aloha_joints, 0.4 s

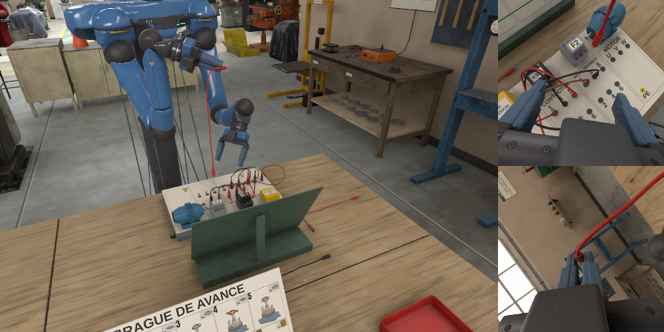R joints 6 44 137 50 -111 110, 540 -104 592, 67 65 -36, -47 1 -88, 10. L joints -21 19 102 30 -96 -44, 530 -74 214, 16 -59 -79, -97 -26 0, 94. Torso joints 786. Base. Camera 1352 -808 846, -60 62 -51, 73 69 -2
[-0.365, 0.332, 1.782, 0.521, -1.676, -0.772, 0.99, 0.106, 0.767, 2.388, 0.875, -1.943, 1.921, 0.11, 0.786, 0.000, 0.000, 0.000]

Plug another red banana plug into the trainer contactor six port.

[-0.397, 0.342, 1.769, 0.497, -1.656, -0.758, 0.57, 0.108, 0.767, 2.388, 0.877, -1.943, 1.921, 0.00, 0.786, 0.000, 0.000, 0.000]
